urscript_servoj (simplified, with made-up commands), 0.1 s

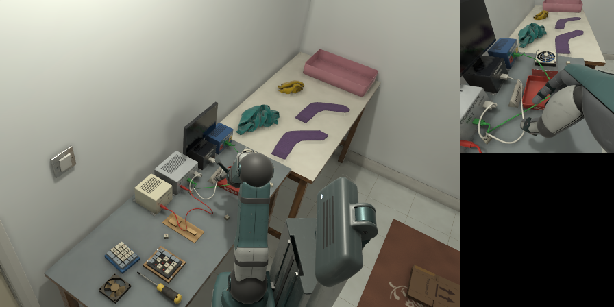R joints 92 25 121 -11 60, 79 -571 172, 51 -37 -78, -71 -68 -14, 18, tips 15 23 125, 15 69 126, 7 44 75. Torso joints 617. Base. Camera 278 588 1388, -14 -72 -68, -99 9 10
servoj([1.6022, 0.4358, 2.1082, -0.1898, 1.0507])
rq_move(207)
set_thumb([0.015, 0.023, 0.125])
set_index([0.015, 0.069, 0.126])
set_middle([0.007, 0.044, 0.075])
set_torso([0.617])
set_base([0.000, 0.000, 0.0000])

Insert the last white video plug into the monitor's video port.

halt
